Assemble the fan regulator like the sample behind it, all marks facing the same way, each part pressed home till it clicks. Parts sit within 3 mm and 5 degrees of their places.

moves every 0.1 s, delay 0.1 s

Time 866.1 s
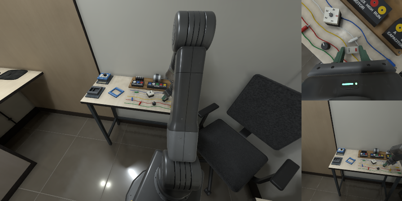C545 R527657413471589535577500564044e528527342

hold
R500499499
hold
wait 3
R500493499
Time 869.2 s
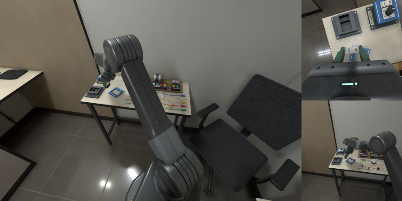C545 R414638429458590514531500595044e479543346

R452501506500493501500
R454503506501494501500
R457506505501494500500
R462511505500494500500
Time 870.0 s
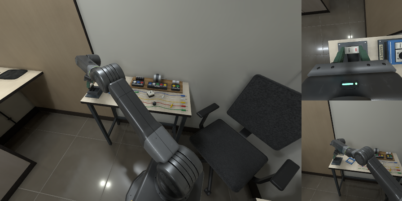C545 R382646434455589507515500599044e459572354

hold
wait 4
R501498499
hold
hold
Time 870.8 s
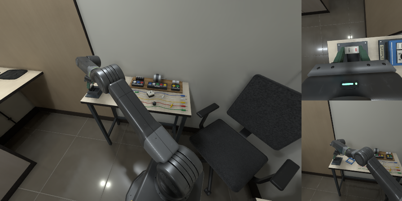C545 R381647434455589507515500599044e458573354

hold
R501501499
R500504499
R500506499
R500506499500499500500
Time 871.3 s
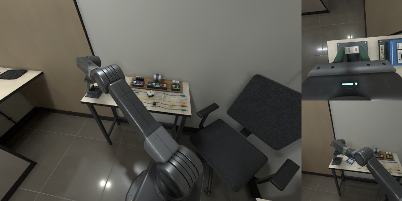C545 R381648434455589507515500599044e458574354

R501505499
R501505499
hold
hold
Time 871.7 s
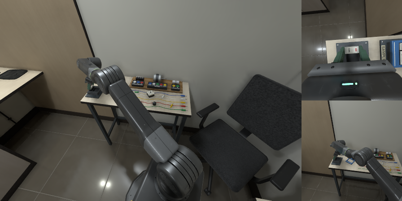C545 R381650434455589507514500599044e458575355

R501505499
R500508499
R500511499
R500514499
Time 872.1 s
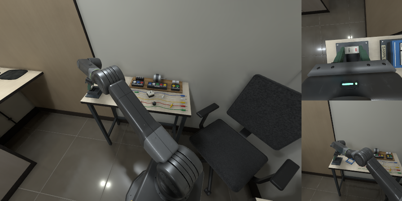C545 R381651435455589507514500599044e457575355

R500513499
R500515499
R499515499
hold
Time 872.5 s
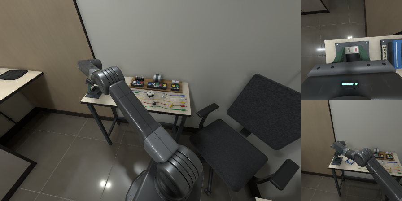C545 R381652435454589507514499599044e457576356

hold
R499518499
R499520499
R499520499
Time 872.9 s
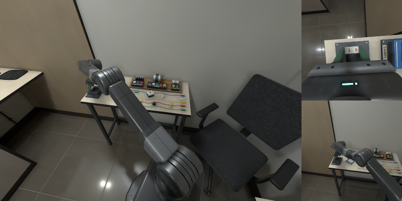C545 R380653435454589507514500599044e457577356

R499517499
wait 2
R499512499
R500507499
R500502499
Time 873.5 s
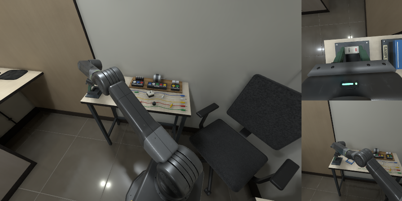C545 R381653435455589506514500599044e457577356

R501498499
R501497499
hold
hold
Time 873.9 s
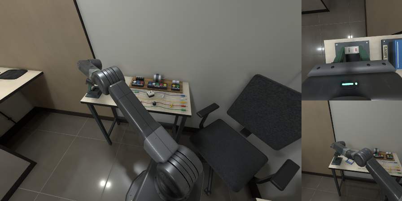C545 R381653434455589506514500599044e458576355

R501497498500500500514
hold
hold
hold
hold
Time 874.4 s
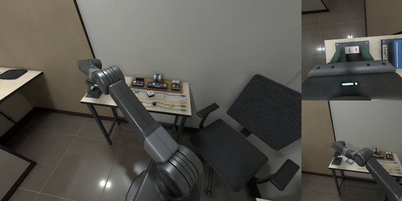C545 R381653434455589506514500599058e458576355

hold
hold
hold
R501493499
R502486499
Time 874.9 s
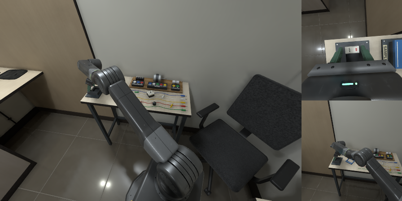C545 R381653434455589506514500599058e458576355

R509476499500502500500
R519471498500505499500
R534474496500508498500
R546483496499511498500
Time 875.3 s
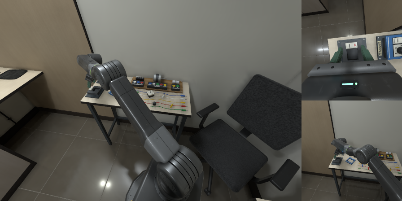C545 R387643434456590508519500598058e461568353

R553490496499512498500
R553496495499513498503
R553499495500513498500
R553500495500513498500
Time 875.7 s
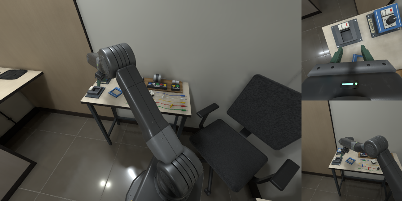C545 R409639432461591515538501593058e472551348

R554501495499513499500
R553501495500512499500
R553501496500512499500
R553501495500513499500
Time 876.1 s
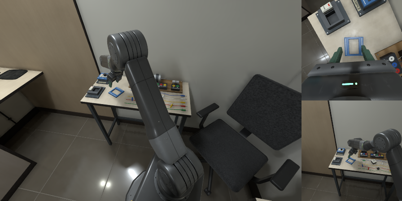C545 R433640431466591522554500584061e483539344

R553501495500513499500
R553500495501513500503
R554501495501513500500
R553501495501513500500
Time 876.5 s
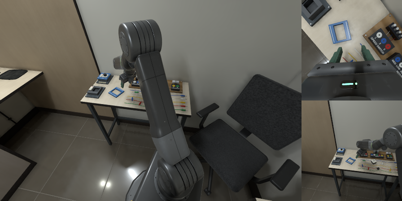C545 R456641429471591529570500571061e493532341

R552501496501513500500
R552501496501512501500
R552503495502512501500
R550505495502512501500
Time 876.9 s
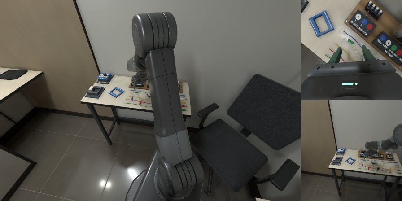C545 R479641428476590536582500557064e502527338

R544509496501511501500
R538512497501509501500
R524513497501506500500
R511511497
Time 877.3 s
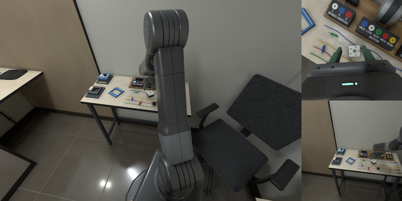C545 R497646427480589541590500543064e509526339

R504506498
R502502499
hold
R500499499
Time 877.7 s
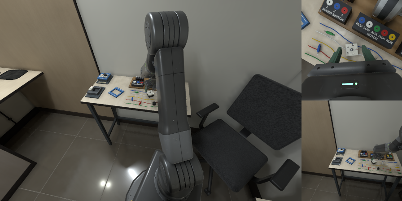C545 R499649427481589541590500543064e510527340

hold
R500503499
R500507499
R499512499
R499515498
R500514499
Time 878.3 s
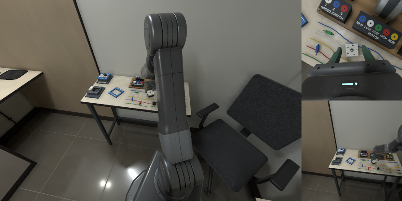C545 R498651427481589541590500543064e509528343

R501509499
R501504499
hold
hold
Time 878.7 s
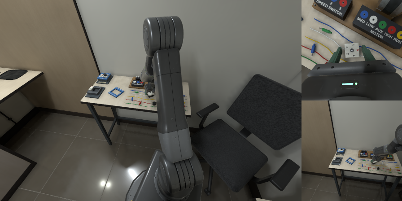C545 R498657427481589541590500543064e508531345

R500499499500500501460
R500499499500500501460
R501499499501500500460
hold
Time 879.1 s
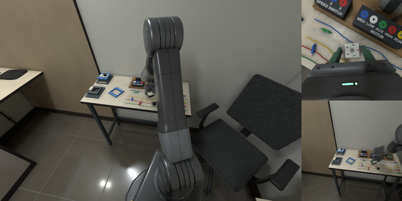C545 R498657427480589541590500543064e509531346

R500499499500500500500
R500499499500500500460
R501499499500500500490
R501499498500500500490
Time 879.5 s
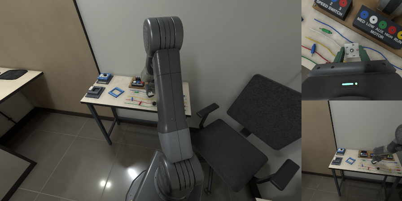C545 R498657427480589542590500543044e508531346

R501499499500500500490
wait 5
R500492499
R499483499
R492472499500498500500
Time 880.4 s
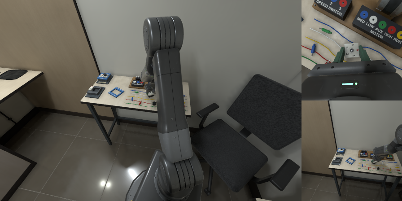C545 R498656427480589541590500543044e509530345

R483464500500495500500
R468467501500491500500
R454475502500488500500
R447484503500487500500
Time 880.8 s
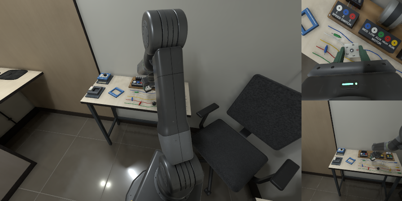C545 R490643427478589540587500549044e508525338

R445490503500486501500
R444495503500485501500
R445497503500485501500
R445499503500485501500
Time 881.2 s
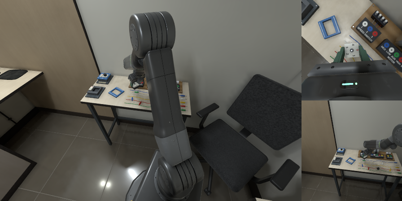C545 R469638429471589535577500564044e500528338

R445499503501485500500
R444499503501486500500
R444499503500486501500
R445499503500485501500
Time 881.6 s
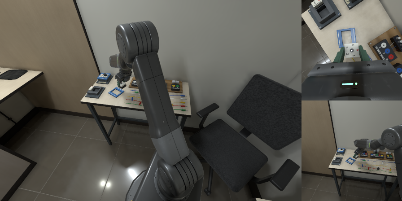C545 R441638430463589527558500581044e489534341

R446499503500485501500
R446499503500486500500
R448500503501487500500
R450503502501487501500
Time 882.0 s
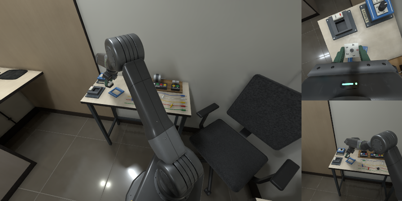C545 R417638432458589517539500592044e478544346

R453505502500487501500
R458510502500489501500
R465514501500491501500
R479515500500494500500
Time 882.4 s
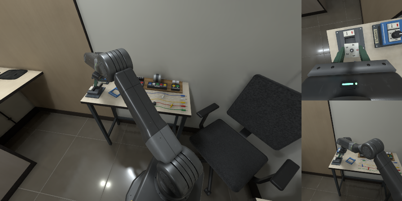C545 R398640433456589510522500597044e467558351

R492513500
R498507499
hold
hold
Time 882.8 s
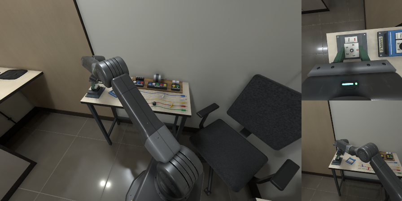C545 R390647433455589507515500599044e463565353

hold
R501501499
R502503499
R502506499
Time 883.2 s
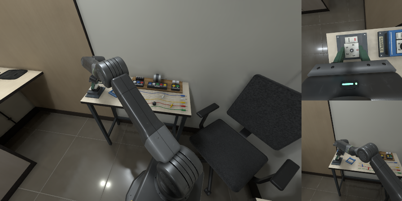C545 R390648433455589507515500599044e463565353

R501506499
R500506499
R500505499
R501503499
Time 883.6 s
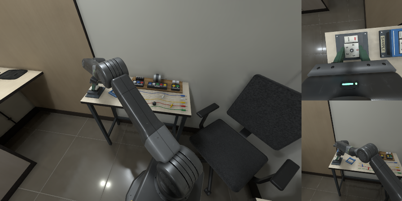C545 R390650433455589507515500599044e463566354

hold
hold
R501505499
R501508499
R500510500
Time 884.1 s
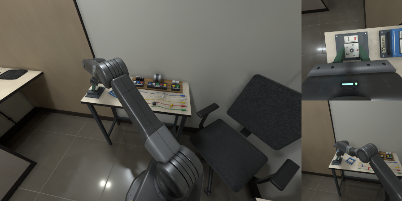C545 R390651433455589507515500599044e463566354

R500513500
R500512500
R500514500
R500514500
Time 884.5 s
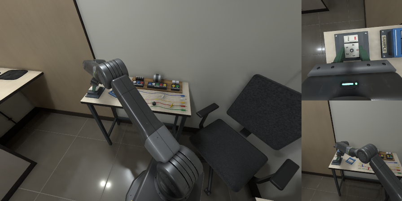C545 R390652434454589507515500599044e462568355

hold
hold
R499516500
R499516500
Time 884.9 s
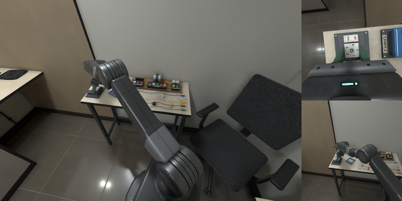C545 R390653434454589507515500599044e462568355

R499516500
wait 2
R499511500
R500507500
R501502500
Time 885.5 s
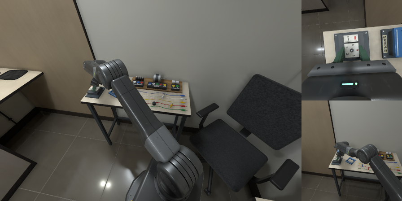C545 R390653434454589507515500599044e462568355

R501498499
R501497499
hold
hold
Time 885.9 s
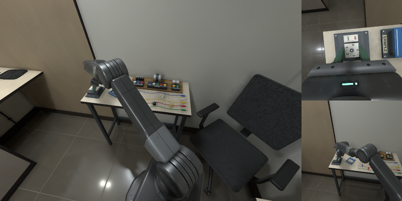C545 R390653433455589507515500599044e463567354

R501497499500500500514
hold
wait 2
R501499499
hold
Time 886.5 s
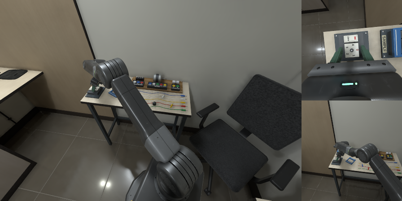C545 R390652433454589507515500599058e463567354

hold
hold
R501494499
R502487499500500500504
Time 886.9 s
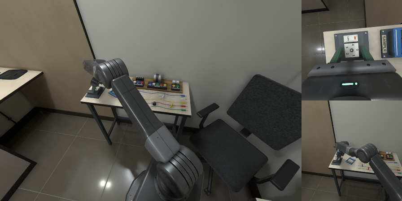C545 R390653433455589507515500599058e463567354

R507476499500502500500
R514470499500504500518
R529473499500509499500
R543484499500514499522
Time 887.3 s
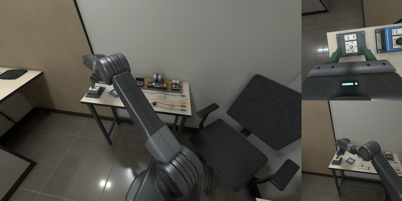C545 R395642433455589509520500598076e465561352

R549494500500516500500
R549502500500516500513
R548509500501516500500
R545514499501515501506
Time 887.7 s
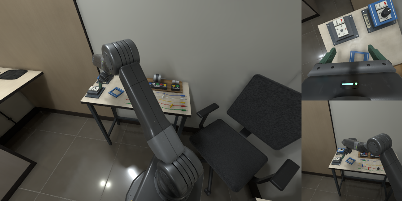C545 R415641434459589520543500590104e475547348

R536520499500511501500
R525525499500508500500
R513522499
R504515499
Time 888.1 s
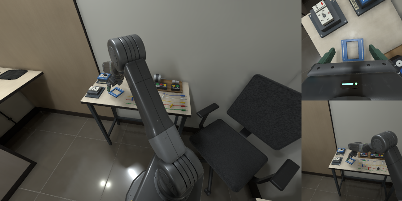C545 R429651434461588526557500582110e481544348

R501507499
hold
hold
hold
R499503499
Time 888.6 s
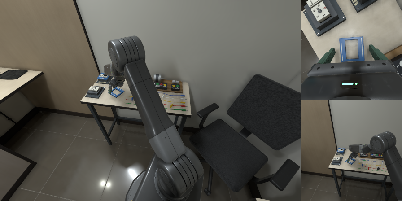C545 R430654434462588527557500582110e480545349

R499507499500501501500
R499512499
R500515500
R500514500
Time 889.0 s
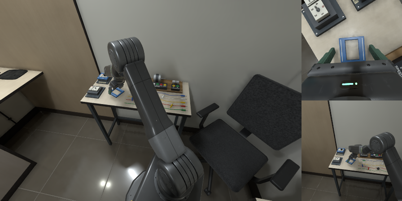C545 R429657434461588527557500582110e479547350

R500509499
hold
hold
R501499499500500500460
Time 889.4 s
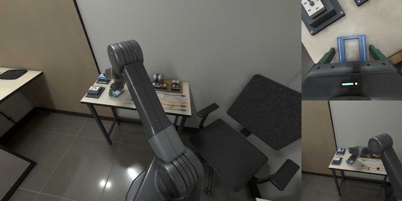C545 R429661434461588527557500582110e478549352

R501499499500500500460
R500499499501500500460
R500499499
R500499499500500500460
R501499499500500500490
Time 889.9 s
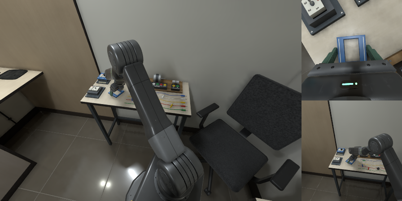C545 R429661434461588527557500582091e478549352

R501499500500500500490
R501499499500500500490
hold
R500499499
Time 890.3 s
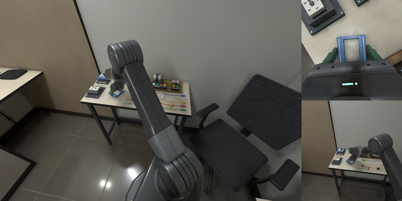C545 R429661434461588527557500582091e478549352

hold
hold
hold
R501493499
R500486499
